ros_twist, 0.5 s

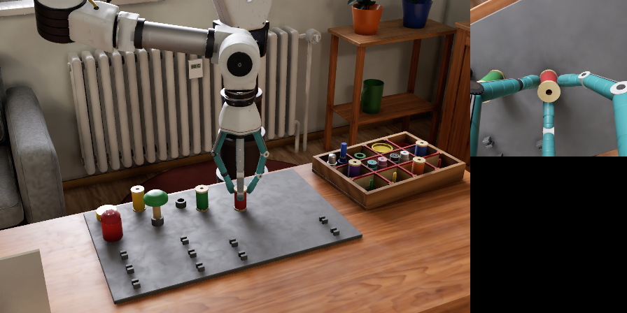R 479 -291 892, 0 0 -100, 87 50 0, 25, tips 0 -18 200, 17 10 200, -17 10 200. Base. Camera 1405 -830 1534, -77 44 -46, 50 87 -1

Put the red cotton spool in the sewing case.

twist: {linear: {x: 0.000, y: 0.001, z: 0.004}, angular: {x: 0.00, y: 0.00, z: 0.00}}
gripper: {position: 0.006}
thumb: {thumb_x: 0.000, thumb_y: 0.028, thumb_z: -0.013}
index: {index_x: -0.040, index_y: -0.023, index_z: -0.018}
middle: {middle_x: 0.040, middle_y: -0.023, middle_z: -0.018}
cmd_vel: {linear: {x: 0.000, y: 0.000}, angular: {z: 0.000}}
